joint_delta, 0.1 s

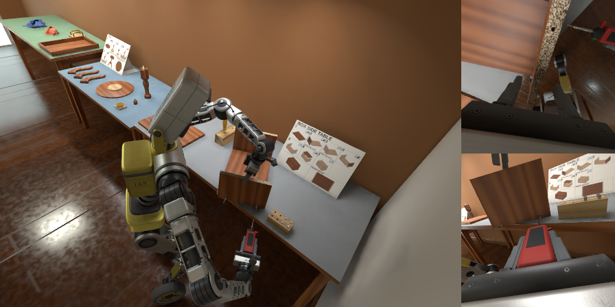R joints 23 70 -79 82 -157 -64 25, 363 -278 756, 49 87 1, 87 -49 0, 42. L joints 107 -4 -104 71 -58 94 40, 396 -50 949, -23 14 -96, -51 -86 0, 60. Torso joints 347. Base. Camera 17 -752 1780, 28 69 -66, 95 -30 9

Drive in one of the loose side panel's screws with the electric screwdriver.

R500500500500500499500490 L500503499504499497501500 B500500500
